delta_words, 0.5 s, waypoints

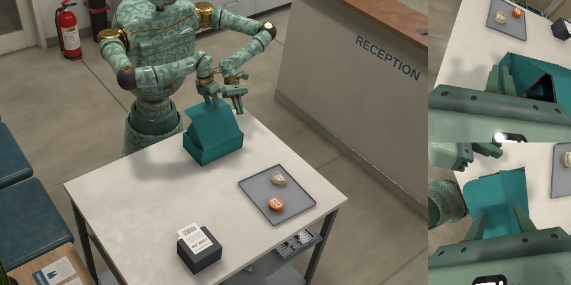R 62 1264 1545, 26 96 -6, 58 -21 -79, 57. L 187 1338 1595, 29 59 -76, -86 -18 -47, 8. Base. Camera 1466, 4 69 72, 100 -5 0

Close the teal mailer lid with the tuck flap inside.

R right 0 L right 37 down 3 near 81 tipaway 11 cw 9 tipleft 16 close 8 B500500500
